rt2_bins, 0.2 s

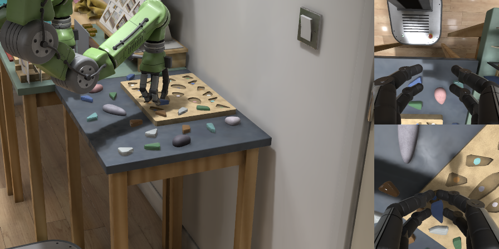R 432 -32 49, 0 0 -100, 70 71 0, 1, tips 18 -10 144, 18 7 144, -18 17 146, -18 -17 147. L 216 187 80, 1 0 -100, 0 100 0, 47, tips 18 32 147, 18 -31 147, -18 -31 147, -18 31 147. Base. Camera -178 -1640 757, 37 83 -42, 92 -40 2

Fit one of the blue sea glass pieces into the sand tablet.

0 120 133 126 127 128 109 253 128 128 128 128 128 128 128 128 128 128 128 128 128 128 128 128 128 128 160 128 128 128 128 128 128 128 128 128 128 128 128 128 128 128
